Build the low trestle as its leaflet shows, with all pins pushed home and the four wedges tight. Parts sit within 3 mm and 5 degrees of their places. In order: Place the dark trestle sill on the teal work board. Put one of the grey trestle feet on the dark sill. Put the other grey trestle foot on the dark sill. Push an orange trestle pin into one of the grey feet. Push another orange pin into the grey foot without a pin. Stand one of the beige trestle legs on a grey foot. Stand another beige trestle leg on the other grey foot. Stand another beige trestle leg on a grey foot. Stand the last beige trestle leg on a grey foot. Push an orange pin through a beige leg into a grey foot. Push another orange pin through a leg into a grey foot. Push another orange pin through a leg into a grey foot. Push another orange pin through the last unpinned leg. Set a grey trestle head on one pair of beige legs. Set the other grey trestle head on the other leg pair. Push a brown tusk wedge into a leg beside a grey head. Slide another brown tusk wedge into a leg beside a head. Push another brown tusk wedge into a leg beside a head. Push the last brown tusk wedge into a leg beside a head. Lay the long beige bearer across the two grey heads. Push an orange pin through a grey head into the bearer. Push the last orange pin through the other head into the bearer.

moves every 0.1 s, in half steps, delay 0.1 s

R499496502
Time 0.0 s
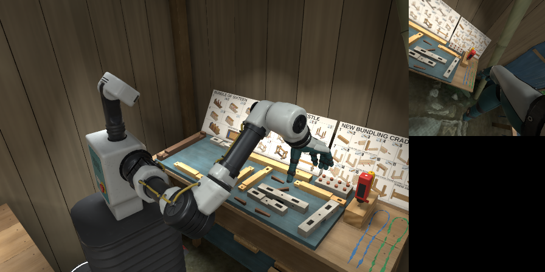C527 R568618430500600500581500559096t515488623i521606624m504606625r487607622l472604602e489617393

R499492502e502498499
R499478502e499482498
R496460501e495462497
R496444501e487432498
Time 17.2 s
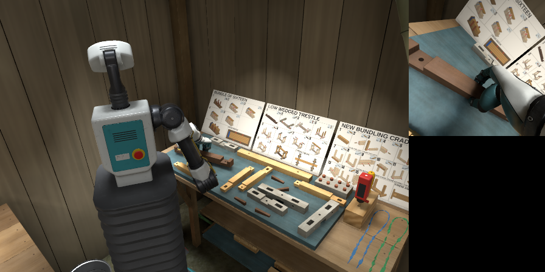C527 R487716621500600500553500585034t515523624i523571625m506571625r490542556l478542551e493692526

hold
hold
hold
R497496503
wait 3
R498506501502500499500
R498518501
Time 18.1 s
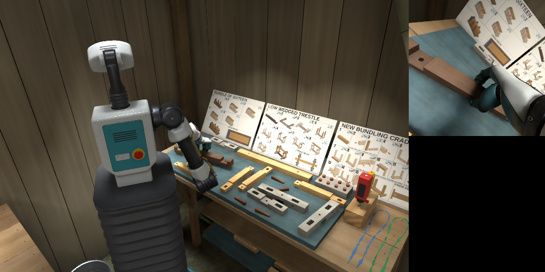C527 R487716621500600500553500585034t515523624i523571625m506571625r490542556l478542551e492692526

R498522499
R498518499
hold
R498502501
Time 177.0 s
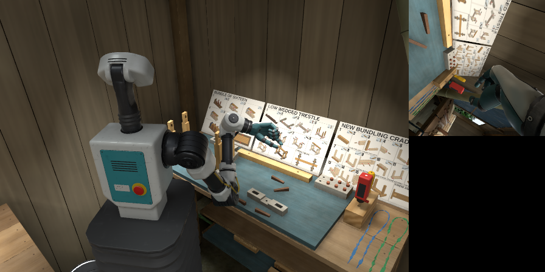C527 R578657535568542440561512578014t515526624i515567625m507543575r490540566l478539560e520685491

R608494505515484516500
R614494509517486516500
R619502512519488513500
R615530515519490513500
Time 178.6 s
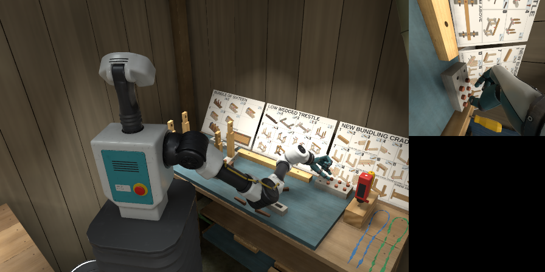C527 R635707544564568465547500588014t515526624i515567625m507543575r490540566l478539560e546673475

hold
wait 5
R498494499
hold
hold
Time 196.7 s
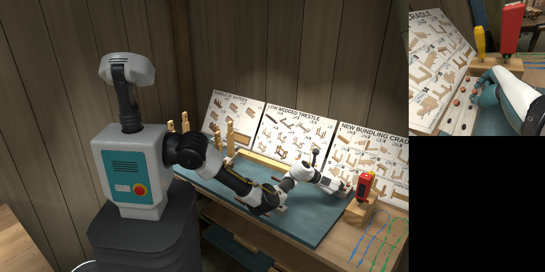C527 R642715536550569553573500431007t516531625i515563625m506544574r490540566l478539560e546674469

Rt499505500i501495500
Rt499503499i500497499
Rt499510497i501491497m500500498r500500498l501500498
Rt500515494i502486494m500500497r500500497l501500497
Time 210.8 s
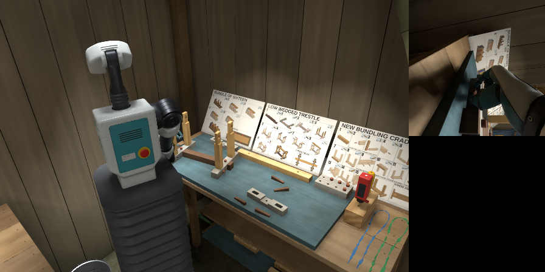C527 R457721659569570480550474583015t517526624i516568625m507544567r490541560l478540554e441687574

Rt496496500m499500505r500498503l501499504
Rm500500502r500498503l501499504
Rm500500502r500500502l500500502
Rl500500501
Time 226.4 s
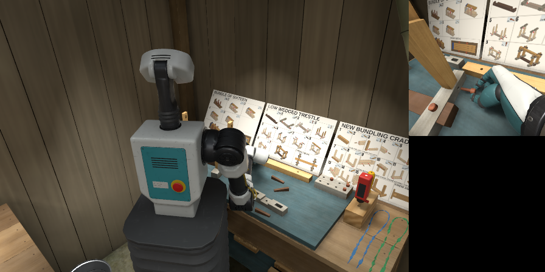C527 R543722605442573536554500584003t515534624i516557626m507546563r490542556l478542551e530692492

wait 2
R494498502
R490498503502502499500
R487498504
R487500504500502500500
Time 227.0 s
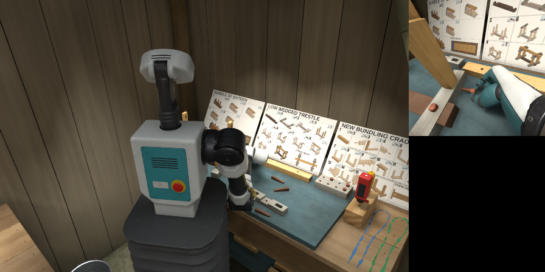C527 R542722606443573538554500584003t515534624i516557626m507546563r490542556l478542551e528692492

R489498504
R492498502
R494496502
hold
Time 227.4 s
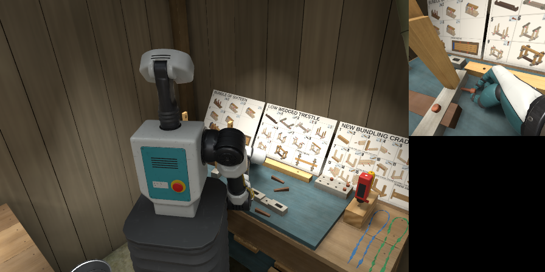C527 R541722607443573537555500584003t515534624i516557626m507546563r490542556l478542551e527692493

R494496502
hold
R490496503
R489496504
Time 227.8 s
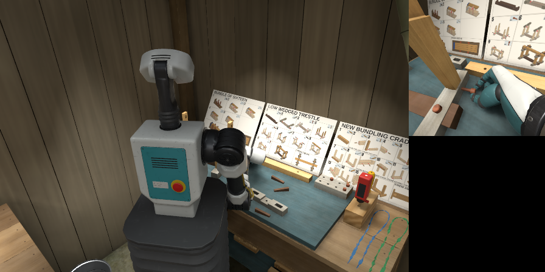C527 R540722607443573537555500584003t515534624i516557626m507546563r490542556l478542551e526692493

R487496506
R487496506
R487496506
R487498504
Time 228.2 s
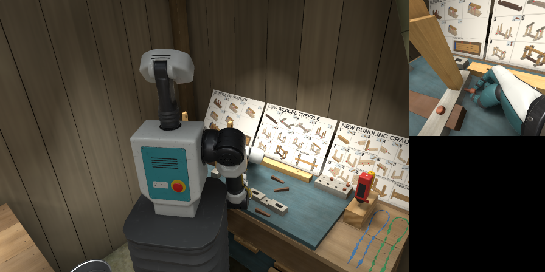C527 R538722609443573538555500584003t515534624i516557626m507546563r490542556l478542551e525692494

R487498506
R487496506
R487496506
R487496504
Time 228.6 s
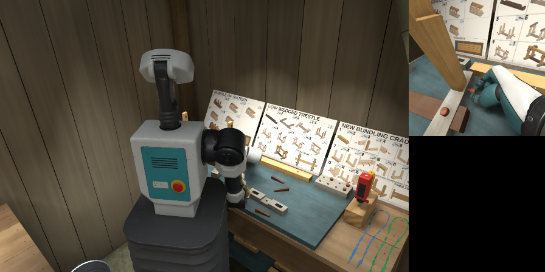C527 R536722610443573537555500584003t515534624i516557626m507546563r490542556l478542551e523691496

R487496504
R489496504
R490496503
hold
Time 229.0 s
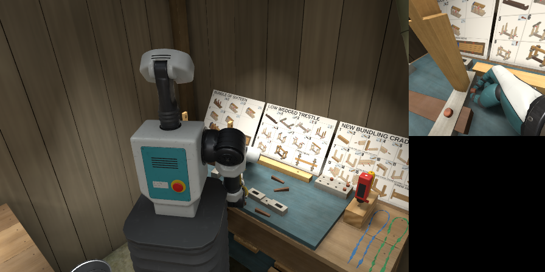C527 R534722611443573538555500584002t515534624i516557626m507546563r490542556l478542551e521691496

hold
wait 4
Rt502509497i501491497
Rt501500500i500499500
Rt500498500i500502500
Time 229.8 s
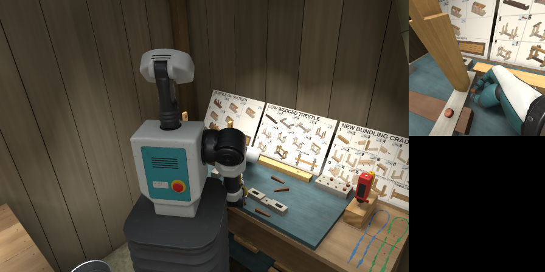C527 R534722611443573537555500584003t515533624i516557626m507546563r490542556l478542551e521691496

Rt500496500i500504500
Rt500490500i499512499m500500502r500499502l500499501
Rt500489500i499513499m500498507r500497503l501497503
Rt501490500i499512499m500499504r500499506l500499504
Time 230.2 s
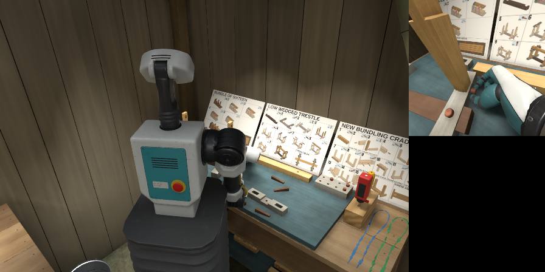C527 R534722611443573537555500584014t514527624i515565625m507545564r490541557l478541552e521691496

Rt502493500i500502500m500499506r500500504l500499503
Ri500498500m500500505r500499503l500501504
Rm500500505r500500502
Rt502499500i500498500r500500502
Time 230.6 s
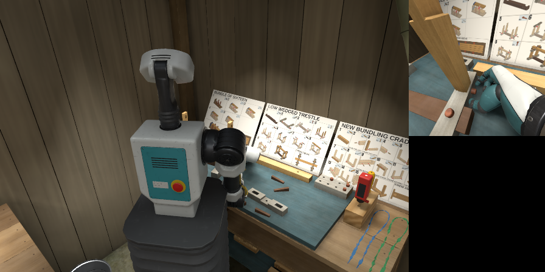C527 R534722611443573537555500584023t514520624i515571625m507544572r490539562l478540557e521691496

Rt502500500r500500502l500500501
Rt503501500r500500502
Rm500500501
Rt503502500r500501501l501499502
Rt503503501
Rr500500501l501499501
Rt503504500
R498496499t503504500
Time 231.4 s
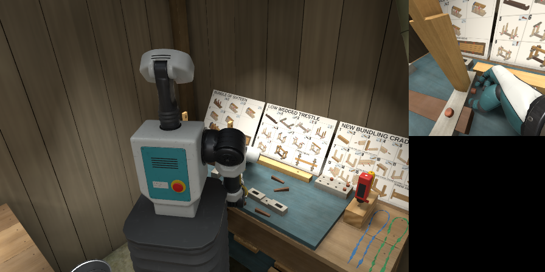C527 R534722611443573537554500584020t515521625i515569625m507544574r490540566l479539560e521691496

R501490498
R510480493t503503500
R524464484500502500500
R547454469500508500500t499501500
R580456446502524501500
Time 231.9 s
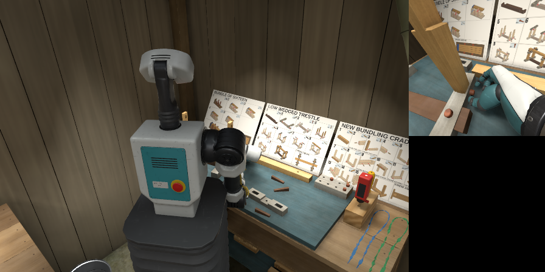C527 R537718609443573538555500583017t517524625i515569625m507544574r490540566l479539560e525692494

R607468427502540501500t498500500
R624476418502550501500
R626476420502554499500
R624478420502554499500
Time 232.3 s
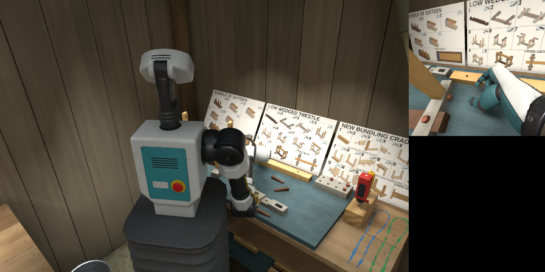C527 R559712596455572553576500565017t515525625i515569625m507544574r490540566l479539560e536695478

R624478420502556499500
R625478422502558501500
R625478422504558501500
R625478422504558499500
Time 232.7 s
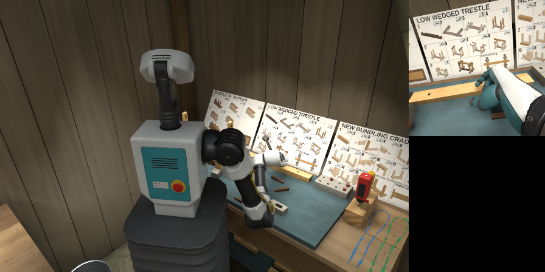C527 R585708581477571567594499533017t515525625i515569625m507544574r490540566l479539560e549692464

R627480422502558499500
R626480426502558499500
R626480426502558499500
R626480426502558499500
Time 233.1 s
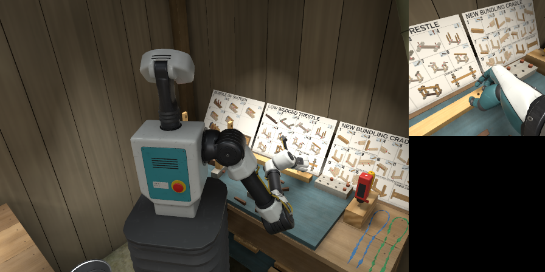C527 R611704567504569572600499495017t515525625i515569625m507544574r490540566l479539560e563684456

R624480427502556499500
R615484431500550500500
R597496441500542500500
R564518462500528500500
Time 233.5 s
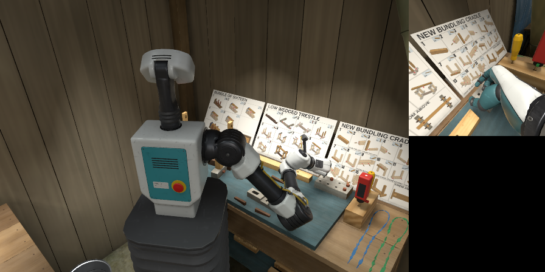C527 R635701553528568567592500462017t515525625i515569625m507544574r490540566l479539560e574676454

R532532482500516500500
R509524495
hold
R498498499
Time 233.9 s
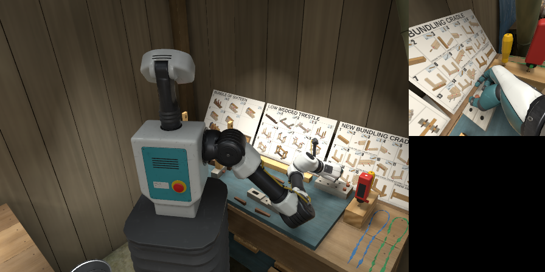C527 R642706549534568564588500453017t515525625i515569625m507544574r490540566l479539560e572677456

hold
hold
R498496501
hold
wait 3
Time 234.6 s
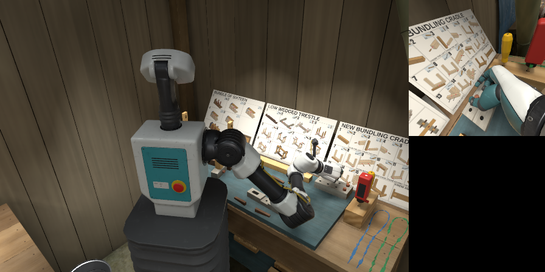C527 R642706549534568564588500453017t515525625i515569625m507544574r490540566l479539560e572677456

hold
R499496502
hold
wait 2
R498514499t500502500
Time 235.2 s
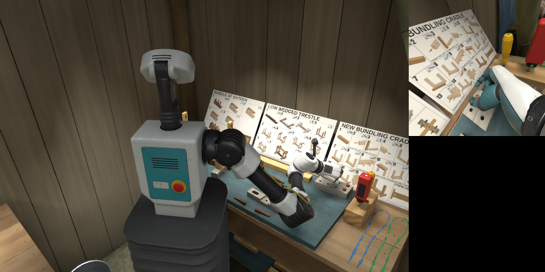C527 R642706549534568564588500453017t515525625i515569625m507544574r490540566l479539560e572677456

R499532498t500507498i501495499m500500499r500500499l500500499
R500538500t500501500i500498500m499500500r500501500l499500500
R500532500t500505499i500496499r500500499l500500499
R498522501t501510498i501491498m500500497r500500497l500500498
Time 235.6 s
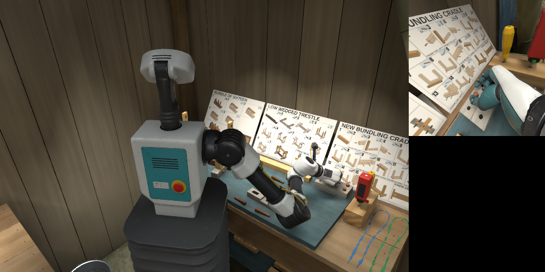C527 R642713549534569564588500453012t515529624i515566625m506544574r490540566l478539559e569680457

R498514501t500498501i500501501m500500501r500500501l501500500
R498506501t499494501r500500501
R498502499t499492501m500500502
hold
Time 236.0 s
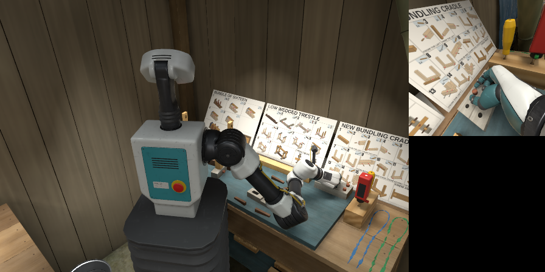C527 R642715549534568564588500453012t516528624i516567626m506543574r490540566l479539559e568681458

hold
hold
Rt500504501i500494500
hold
Rt499505500i500494500
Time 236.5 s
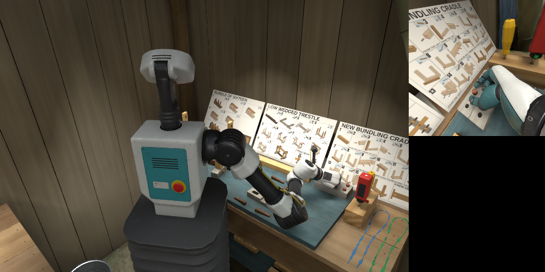C527 R642715549534568564588500453010t516529625i516563626m506543574r490540566l479539559e568681458

R498498501499500498500t499507500i500494500
Ri501494500
Rt499506499i501493499
Rt499506498i501494498
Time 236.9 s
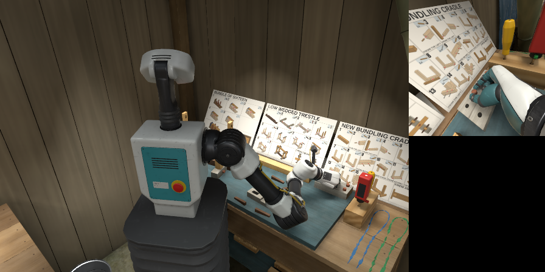C527 R642715549535568564588500453004t516532625i516559627m506543574r490540566l479539559e568681458

Rt500512496i502488496m500500497r500501498l500501498
Rt501517494i503483493r500500497l500500497
Ri502484494m500500497
Rt499510497i501490496m500500497r500500497l501500498
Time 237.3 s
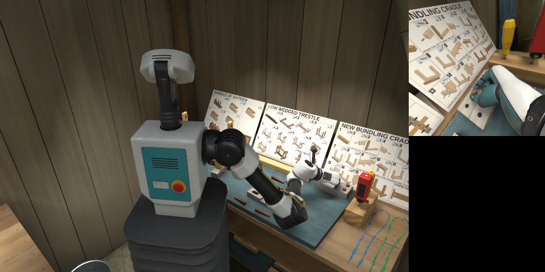C527 R642715549535568564588500453002t516534625i516558626m506544571r491540563l479539557e568681458

Rt499508497i501492497m500500497r500500497l501501498
Rm500500497l500501498
Rm500500497r499500497l500500498
Rm500500497l500500498
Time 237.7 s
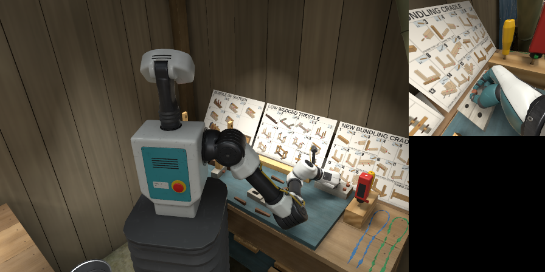C527 R642715549535568564588499453003t516533624i516558626m506544567r490540559l479540554e568681458

R498496501
R498490501m500500497r500501498l500501499
R498480501
R498468501
R498458501
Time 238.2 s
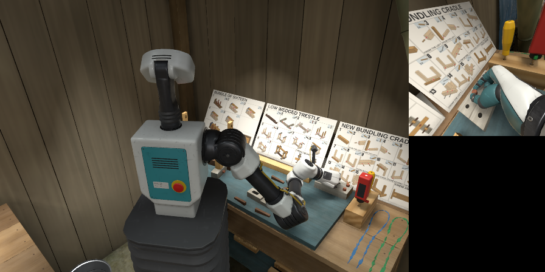C527 R642713549535568564588499453003t515533624i516558626m507544564r490541557l478541552e569680457

R498438501t501509498m500501500r500502499l500501499
R497418503
R496386514492496500500
R496358528484494501500
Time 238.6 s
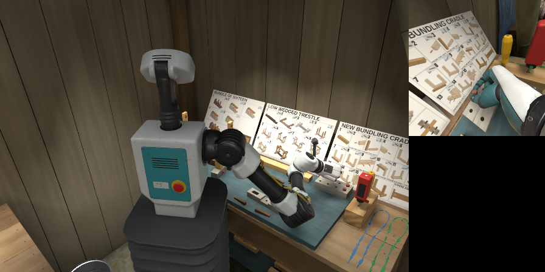C527 R642701549535568564588499453003t515533624i516558626m507545564r490543556l478542551e576673456

R495342537478490503500i502490497
R492342542476490503500t502511497i502489496m500500499
R490350543475490501500t501509497i501490497
R488358543475490501500t501510497i501490497
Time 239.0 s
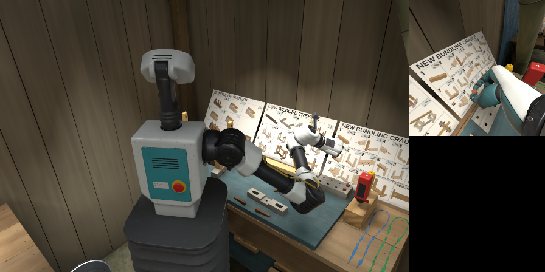C527 R641672556530578556591494459003t516533624i516558626m507545563r490543556l478542551e583666471

R481380548469488501500t501509498i501492498
R471404555463484501500i501490497
R451440565451480503500t501511497i502488496
R432470573442476503500t501513496i502487495
